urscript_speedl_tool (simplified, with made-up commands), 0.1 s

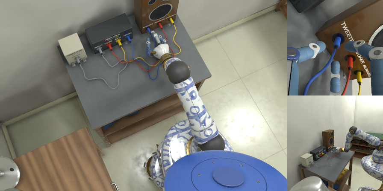R 55 1521 784, -42 20 89, 74 -49 46, 40, tips 0 -28 147, 25 14 147, -24 14 146. Base. Camera 1570, 0 96 29, 100 0 0

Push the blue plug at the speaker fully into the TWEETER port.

speedl(in_tool([0.045, 0.032, -0.080, 0.06, -0.11, 0.00]), a=5)
rq_move(183)
set_thumb([0.000, 0.000, 0.000])
set_index([0.000, 0.000, 0.000])
set_middle([0.000, 0.000, 0.000])
set_base([0.000, 0.000, 0.00])
